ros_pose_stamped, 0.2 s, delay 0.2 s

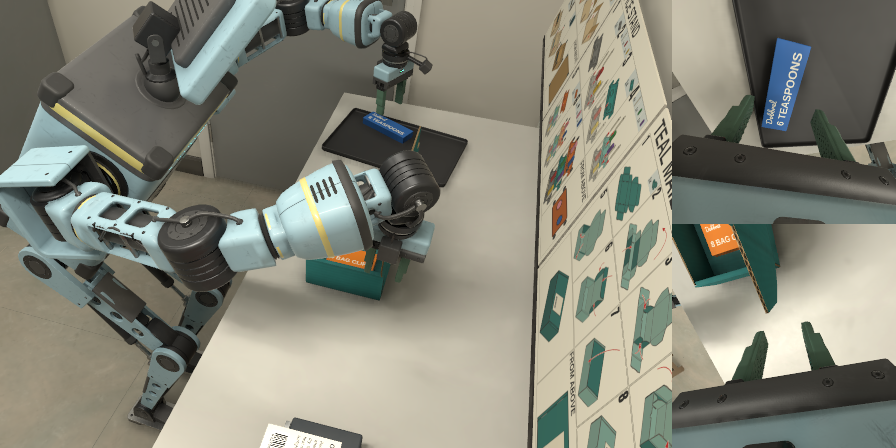R 636 -205 184, -9 11 -99, 100 -2 -9, 42. L 519 475 87, 0 -1 -100, -45 -89 0, 70. Base. Camera 702 -869 893, -17 71 -68, 96 26 4
right_pose: {position: {x: 0.6364, y: -0.2054, z: 0.1838}, orientation: {x: -0.713, y: -0.698, z: -0.006, w: 0.071}}
right_gripper: {position: 0.0420}
left_pose: {position: {x: 0.5189, y: 0.4747, z: 0.0869}, orientation: {x: 0.973, y: -0.230, z: 0.003, w: 0.003}}
left_gripper: {position: 0.0699}
base: {forward: 0.0000, left: 0.0000, turn_left: 0.000}

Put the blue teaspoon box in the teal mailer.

right_pose: {position: {x: 0.6367, y: -0.2061, z: 0.1834}, orientation: {x: -0.713, y: -0.698, z: -0.006, w: 0.071}}
left_pose: {position: {x: 0.5215, y: 0.4734, z: 0.0775}, orientation: {x: 0.973, y: -0.229, z: 0.003, w: 0.001}}
